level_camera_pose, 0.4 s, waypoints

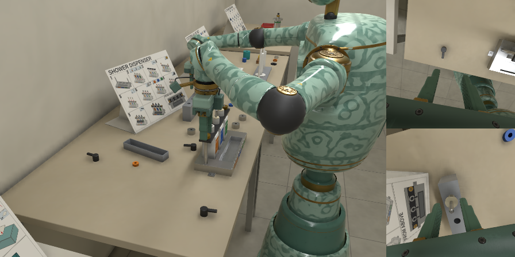R 16 612 1675, -1 100 0, 95 1 -30, 34. L 36 460 896, 0 100 0, 28 0 96, 39. Base. Camera 730, 0 45 89, 100 0 0
R504653669499600500595501470034 L509615474500600500528500596039 B500500500

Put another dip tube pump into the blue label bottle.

R504654669
